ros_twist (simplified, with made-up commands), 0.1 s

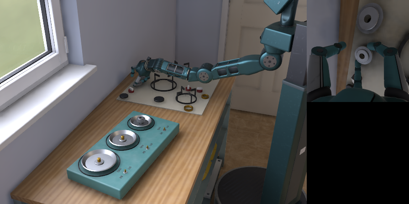R 775 303 35, 56 8 -83, -82 -11 -56, 59, tips 0 -42 152, 31 18 154, -31 18 154. Base. Camera -828 1463 1004, 68 -54 -49, -63 -78 -1

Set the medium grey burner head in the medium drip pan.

twist: {linear: {x: 0.000, y: 0.000, z: 0.070}, angular: {x: 0.00, y: 0.00, z: 0.00}}
gripper: {position: 0.044}
thumb: {thumb_x: 0.000, thumb_y: 0.000, thumb_z: 0.000}
index: {index_x: 0.000, index_y: 0.000, index_z: 0.000}
middle: {middle_x: 0.000, middle_y: 0.000, middle_z: 0.000}
cmd_vel: {linear: {x: 0.000, y: 0.000}, angular: {z: 0.00}}
